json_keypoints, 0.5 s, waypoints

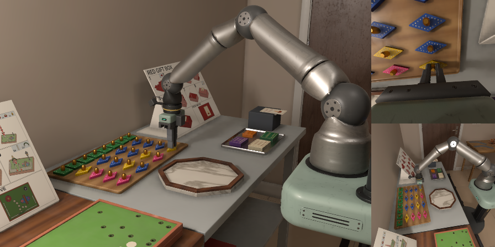R 632 -152 27, 0 0 -100, 2 -100 0, 12. Camera -93 1085 526, 46 -84 -28, -88 -48 1
{"arm": {"points": [632.4, -152.2, 147.3, 631.9, -136.0, 27.3, 632.4, -167.8, 27.3]}}

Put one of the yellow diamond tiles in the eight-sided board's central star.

{"arm": {"points": [615.3, -142.1, 180.5, 615.0, -131.8, 60.6, 615.2, -151.8, 60.5]}}
